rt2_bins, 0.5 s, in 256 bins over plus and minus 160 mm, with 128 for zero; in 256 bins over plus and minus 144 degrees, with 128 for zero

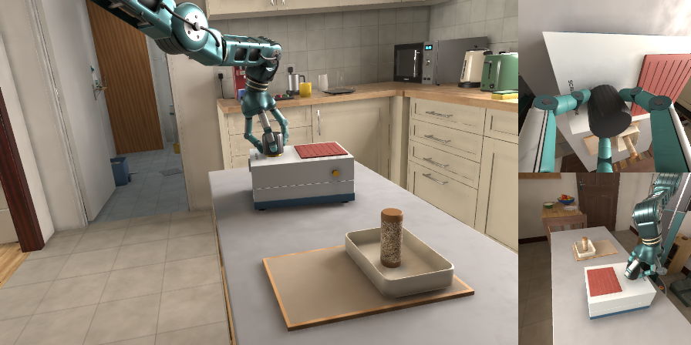R 627 59 952, 10 -27 -96, 33 -90 29, 49, tips 0 -33 152, 29 17 152, -29 17 152. Base. Camera -53 -644 1178, 63 72 -29, 73 -68 -8

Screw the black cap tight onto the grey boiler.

0 129 128 127 128 128 73 195 128 128 128 128 128 128 128 128 128 128 128 128
